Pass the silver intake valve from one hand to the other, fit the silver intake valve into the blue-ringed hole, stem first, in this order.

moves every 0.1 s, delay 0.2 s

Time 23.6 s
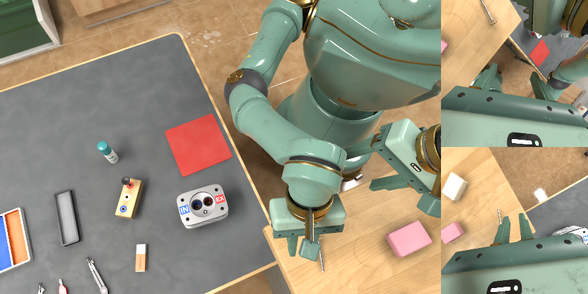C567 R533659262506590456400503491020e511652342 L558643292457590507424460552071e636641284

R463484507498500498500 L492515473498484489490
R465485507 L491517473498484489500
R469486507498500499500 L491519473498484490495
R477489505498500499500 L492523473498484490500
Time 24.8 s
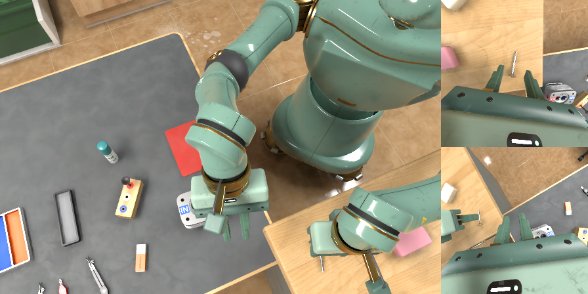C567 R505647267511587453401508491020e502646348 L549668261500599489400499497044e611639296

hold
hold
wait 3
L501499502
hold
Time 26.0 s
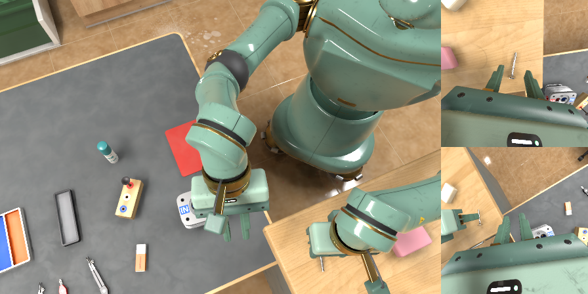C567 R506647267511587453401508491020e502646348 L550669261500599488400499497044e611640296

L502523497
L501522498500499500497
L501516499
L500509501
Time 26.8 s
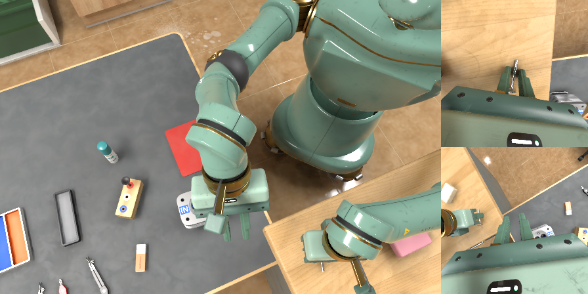C567 R506647267511587453401508491020e502646348 L550681260500599488400499496018e614648291

hold
hold
hold
hold
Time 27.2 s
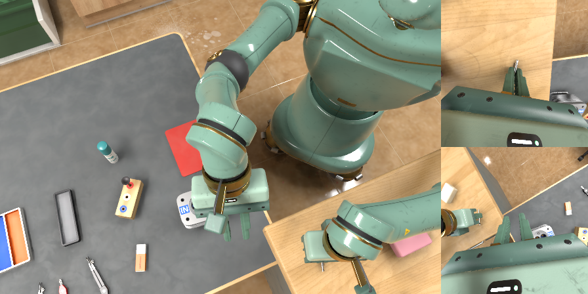C567 R506647267511587453401508491020e502646348 L550682260500599488400499496004e614649291

hold
L500496501
L500490501
L500481501
R500499502 L499474502500500501500
R499500504500501497500 L495472504500499503500
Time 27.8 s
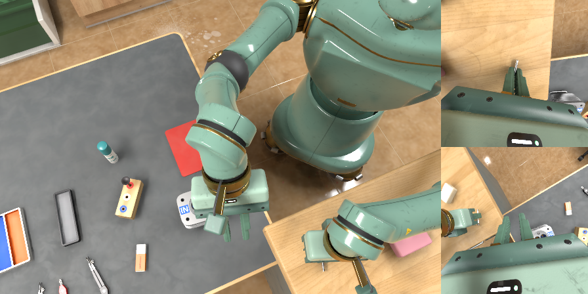C567 R506647267511587453401508491020e502646348 L550679260500599488400499496004e614647291

R498502507500502494504 L490475506500498506500
R497505511500504490500 L482483509501496510500
R496507515501505486506 L476491512501494513500
R494508517501506484500 L471497514501493515500
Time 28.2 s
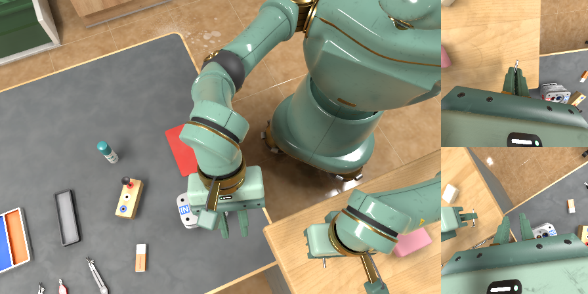C567 R505648269515587452401513493024e500647349 L547668261494599489400493494004e611641295

R494507518501506483503 L470500515502493516500
R494508519501506482500 L469501515502493518500
R494508519501506482503 L468500515502492518500
R494508519501506482500 L468500516502492518500
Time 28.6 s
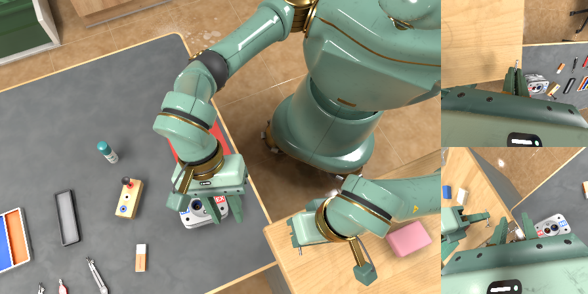C567 R502652276531582452407536502031e491654355 L534668267474596489405472483004e611643294

R494507519501506482504 L469500516502493518500
R494507518501506482500 L469500515502493518500
R494507518501506482503 L469499515502493518500
R493507519501506482500 L469499515502493518500
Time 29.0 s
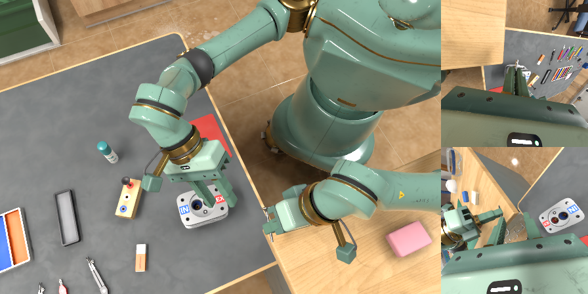C567 R500655283546572449420559511038e483663363 L520668273452586487418450472004e612648292

R493507518501506483500 L470499514502493517500
R494506516501505484500 L473499513502493516500
R495505514501504486503 L477500512501494514500
R497503510501503490500 L484500509501496510500
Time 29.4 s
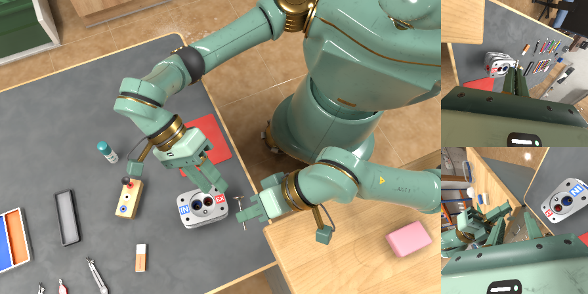C567 R497658290557561445436575518041e477673373 L509668278435574484434434464004e611654292

R498502506500502494500 L490499506501498506500
L496499503500499503500
R500500502
hold
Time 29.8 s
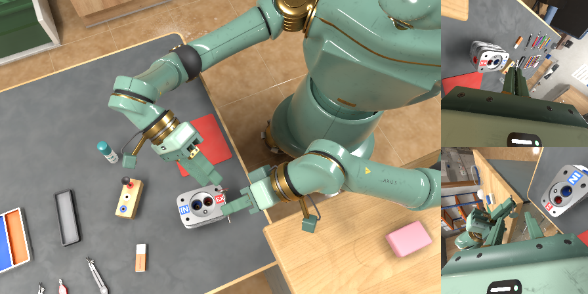C567 R495660294563552443450584521044e475678378 L501668281426564480447426459004e609658292

L501499500
hold
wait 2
R504500499
R507502497
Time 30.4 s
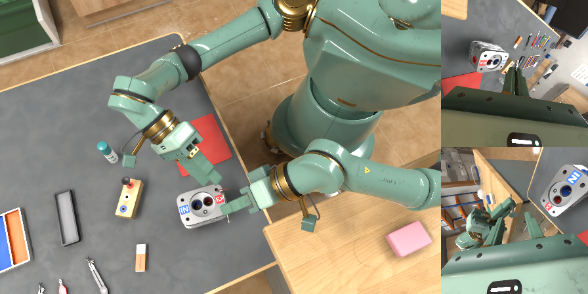C567 R495660295564552443450584521044e475679379 L501668281426564480447426459004e609658292

R511505494501500500500
R513506492
R513506492
R510506494
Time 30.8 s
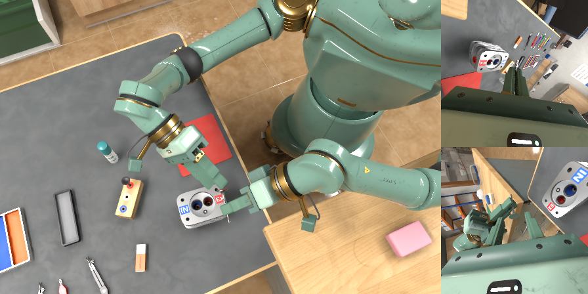C567 R498662293564552443450584522044e476680378 L501668281426564480447426459004e609658292

R507504496
R504502497
hold
R501500500
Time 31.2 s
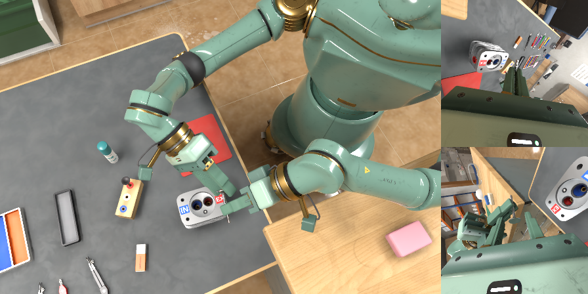C567 R502664290564552443450584522044e478682376 L501668281426564480447426459004e609658292

R501499501500500500460
R501499501500500500460
R500499501500500500471
hold
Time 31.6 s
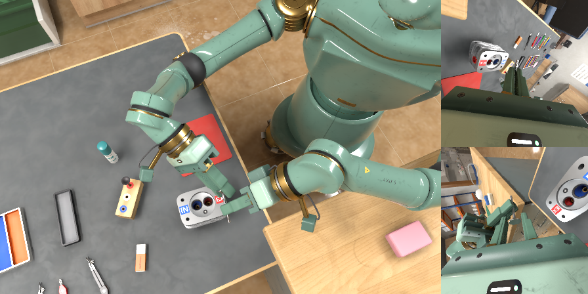C567 R502665290564552443450584522023e478682375 L501668281426564480447426459004e609658292

hold
hold
L501499501500500500516
hold
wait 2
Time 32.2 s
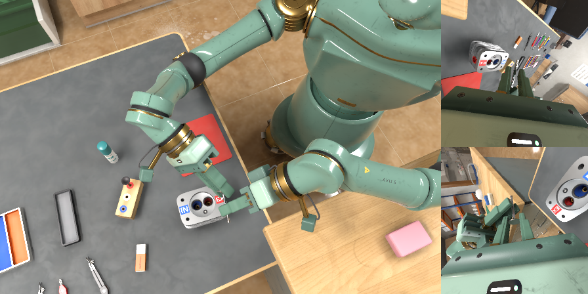C567 R502665290564552444450584522021e478682375 L501668282426564480447426459020e609658292

L502498501
L505495502
R501499501500501500500 L510491503
R500499500 L515487504
R497500500501503498500 L517485504
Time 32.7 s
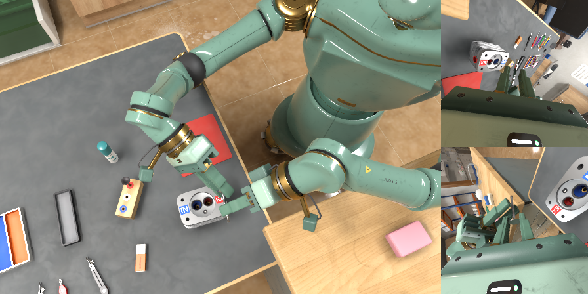C567 R502665290564552443450584522021e478682375 L501667282426564480447426459020e610658292

R493501500503506496500 L515486504
R489502500505510494500 L510491504
R486503499506512493500 L505495502
R484503499507514492500 L502498501
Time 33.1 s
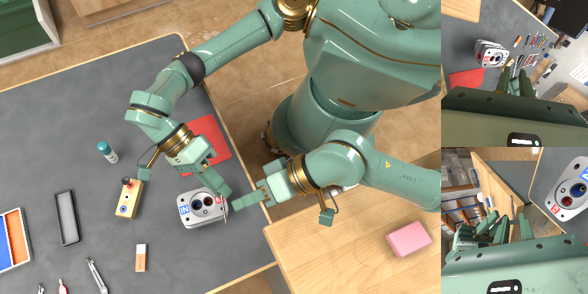C567 R500665289562552441454585526021e477682376 L508662283425564480448425459020e615655289

R483504499507515492500
R483504500507515492500
R482503500507514492500
R483503499508515492500
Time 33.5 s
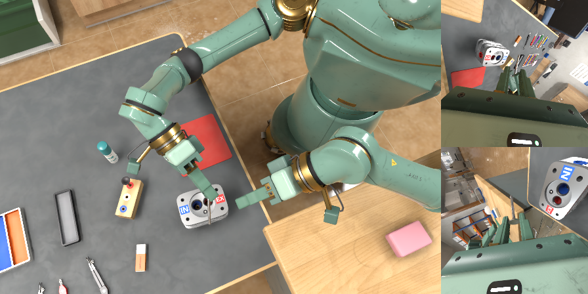C567 R494667289556551435471586543021e476683380 L509661284426564480447426459020e616654289

R483504499508515491500
R482504500507515491500
R482504500507515492500
R482504500508515492500
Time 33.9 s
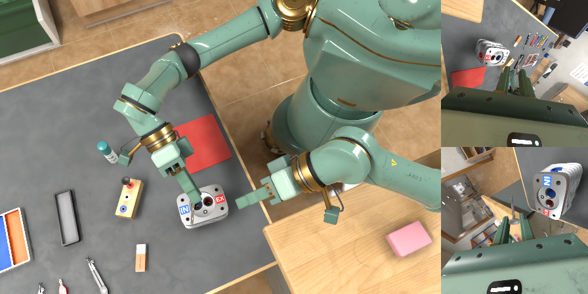C567 R487668288549553430489583555021e474682384 L509661284426564480447426459020e616654289

R483504499508515492500
R482504500507515492500
R482504500507515491500
R483504500508515491500 L501498501
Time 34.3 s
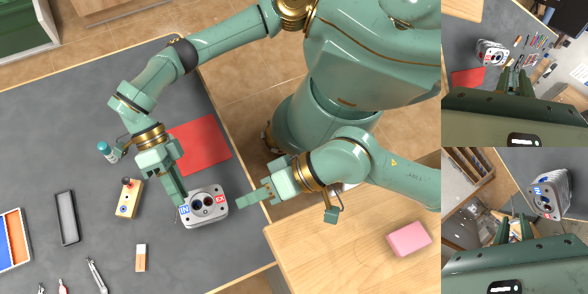C567 R478671287539556426516575565021e473681386 L509661284426564480447426459020e616654289

R483504500508514492500
R483504501507514492500
R482505501507515492500
R482504501507515492500
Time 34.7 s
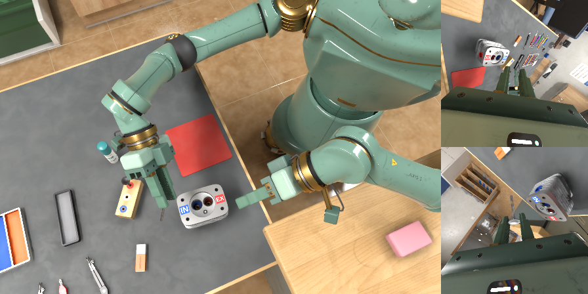C567 R471673287530560426539563567021e472678387 L509661284426564480447426459020e616654289

R483504501508515492500
R483505501508515492500
R483505501507515491500
R483505501507515491500
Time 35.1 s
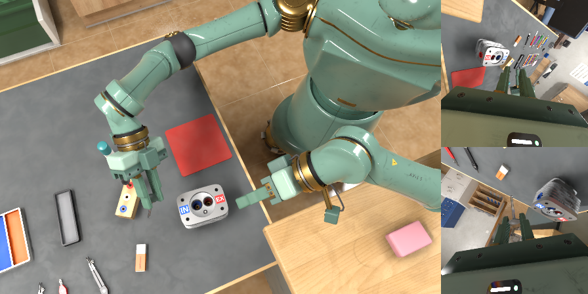C567 R463675287521565427561550562021e472676387 L509661284426564480447426459020e616654289

R484505501507514492500
R484506501508514492500 L501499500
R484506501508515492500
R484507502508515492500
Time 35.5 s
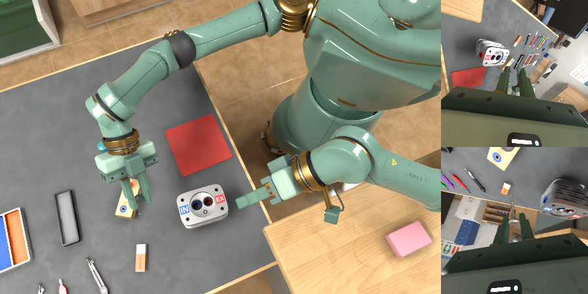C567 R455678287515570431579534551021e472673385 L509661284426564480447426459020e616654289

R484507502507515492500
R484506502507515492500
R484506502508515492500
R485506502508514492500
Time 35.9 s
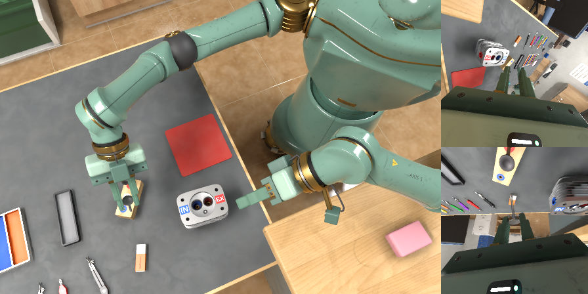C567 R448681288509577437592518535021e473669381 L509661284426564480447426459020e616654289

R488505501506512493500
R490504502505509495500
R493502502503507497500
R497501501502504498500
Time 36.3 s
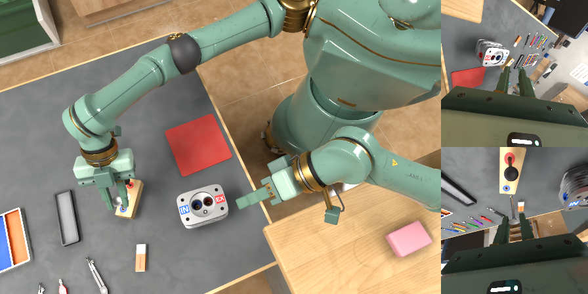C567 R441684288507582444598504517021e476665375 L509661283426564480447426459020e616654289

hold
hold
hold
hold
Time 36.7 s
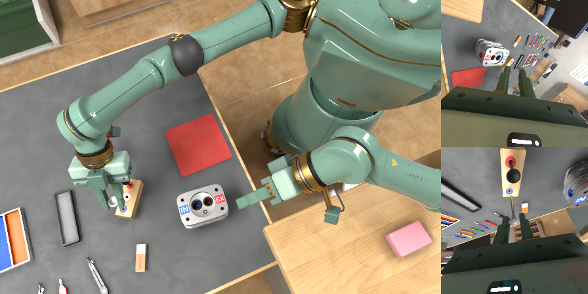C567 R439685288506584446599499511021e477663373 L509661284426564480447426459020e616654289

hold
R500502500500500501500
R499505500
R499507500499500502500
R499508500
R500507500
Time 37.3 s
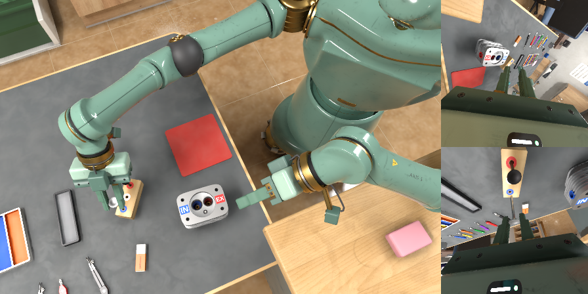C567 R439687288505584446599500511021e477664373 L509661284426564480447426459020e616654289

R500505500
R501502500
R501502500
hold
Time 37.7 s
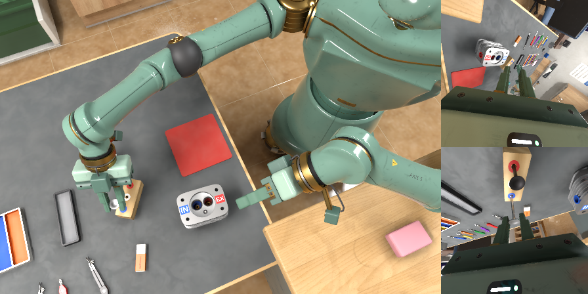C567 R439690288504584446599502511022e476666374 L509661284426564480447426459020e616654289

hold
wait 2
R500501501
R500504501
R500507501
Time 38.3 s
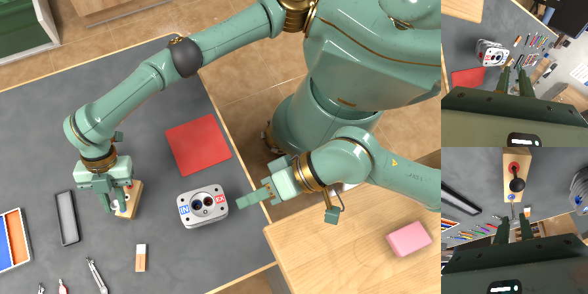C567 R439691288504584446599502511021e476667374 L509661284426564480447426459020e616654289

R501509500
R501509500
R500508501
R500506501
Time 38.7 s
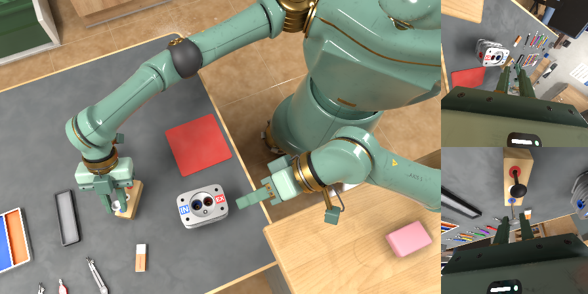C567 R439694288504584446599502511021e476668375 L509661284426564480447426459020e616654289

hold
hold
R501501500501500500516
hold
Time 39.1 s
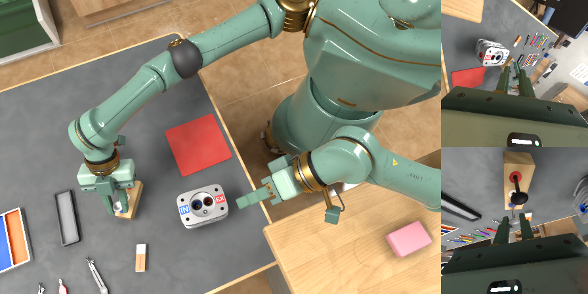C567 R439696288504584445599502511021e476670375 L509661284426564480447426459020e616654289

hold
R500499501
R500497501
R500495501
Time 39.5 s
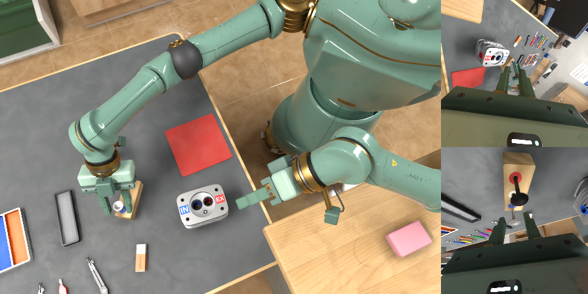C567 R439697287504584446599502511037e476670375 L509661283426564480447426459020e616654289

R501489502
R501482504
R500473507
R500464509
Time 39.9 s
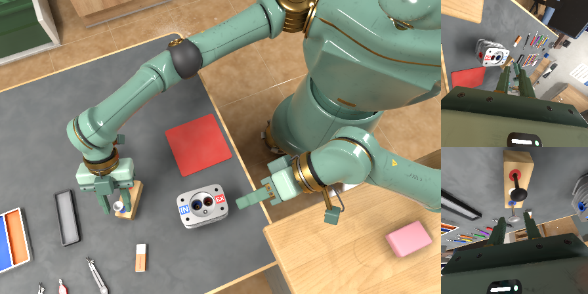C567 R439694288504584446599502511037e476669375 L509661283426564480447426459020e616654289

R500460511
R500461512
R499469511
R500479507
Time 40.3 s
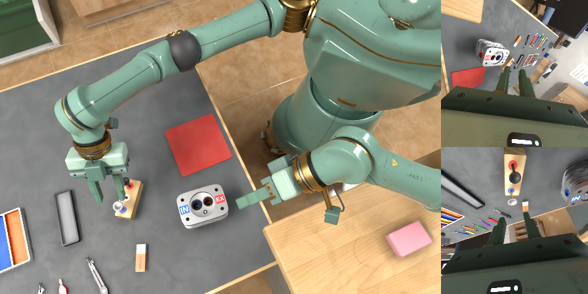C567 R439679292504584446599502511037e476662375 L509661284426564480447426459020e616654289

R501488504
hold
R500498501
hold
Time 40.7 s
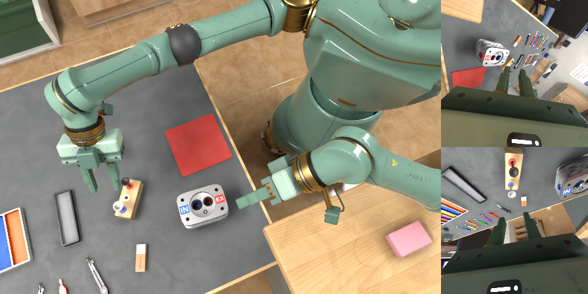C567 R438671294504584446599502511037e476657375 L509661283426564480447426459020e616654289

hold
hold
hold
hold
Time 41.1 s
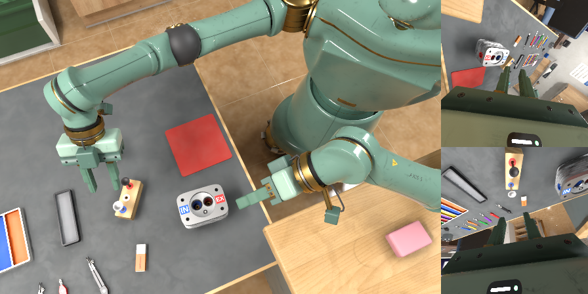C567 R438671294504584446599502511037e476657375 L509661284426564480447426459020e616654289

hold
hold
hold
hold
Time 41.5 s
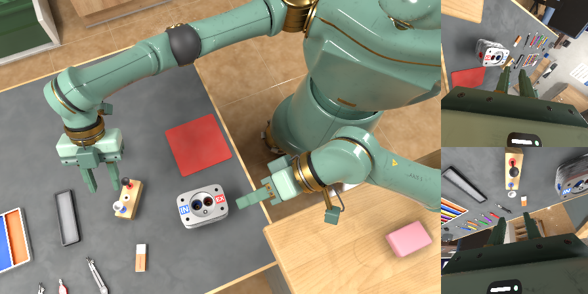C567 R438671294504584446599502511037e476657375 L509661284426564480447426459020e616654289

hold
hold
hold
hold
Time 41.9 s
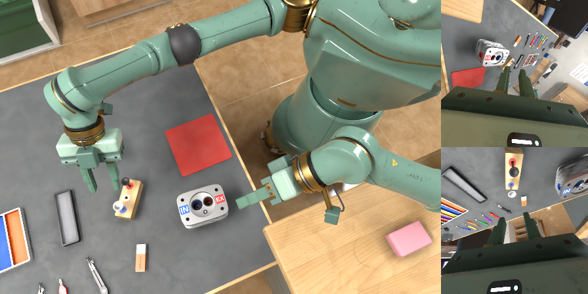C567 R438671294504584446599502511037e476657375 L509661284426564480447426459020e616654289

done
